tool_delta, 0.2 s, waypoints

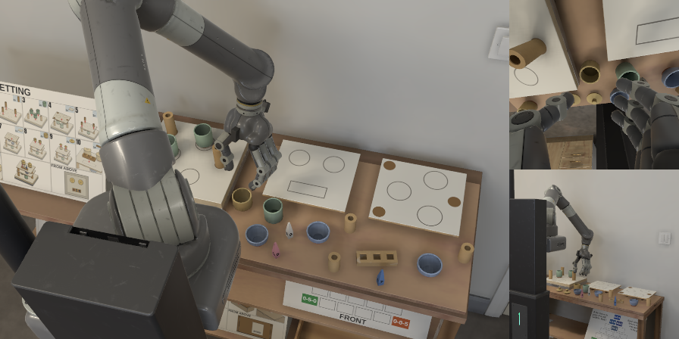R -107 1144 936, -14 96 -23, 86 0 -51, 64, tips 0 -45 176, 30 43 178, 0 43 178, -30 42 178. Camera 1302, -6 77 63, 100 7 0

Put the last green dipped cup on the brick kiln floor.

R500545512504499515501t500500500i500500500m500500500r500500500
